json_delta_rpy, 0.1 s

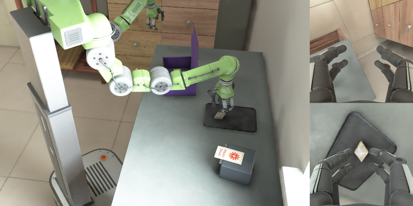R 572 -430 66, -1 1 -100, 12 99 1, 33, tips 18 -25 147, 18 25 146, -18 24 146, -18 -24 146. L 689 309 152, 33 17 -93, 83 42 37, 62, tips 18 39 147, 18 -39 146, -18 -39 146, -18 39 146. Base. Camera -381 -1313 1208, 41 63 -66, 84 -55 -1

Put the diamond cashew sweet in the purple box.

{"right": {"grip": 0.27}, "left": {"position": {"x": -0.4, "y": 0.0, "z": 0.3}}}
